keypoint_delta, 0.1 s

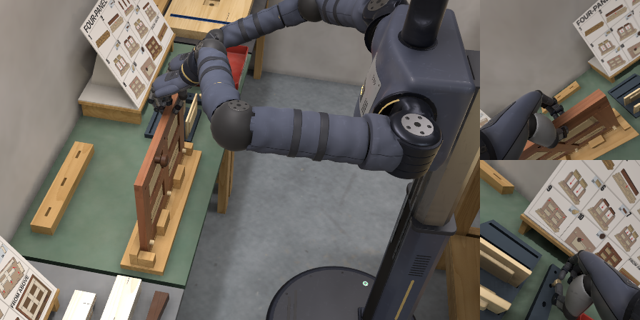R -129 1260 1577, -6 100 1, -98 -6 17, 1, tips 18 34 107, 18 56 109, 7 44 66, -10 41 60, -22 41 54. L -121 1022 1191, 0 100 0, 98 0 -18, 14, tips 15 -33 124, 23 -63 125, 6 -63 125, -10 -43 56, -22 -42 51. Camera 2125, 4 71 71, 100 -5 0

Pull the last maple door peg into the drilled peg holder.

R500502498497500501505501500t500503499i500497499m500500500r500500500l501500500 L500500500486499502514499497t501485495i499509497m500506497r500500500l501501500
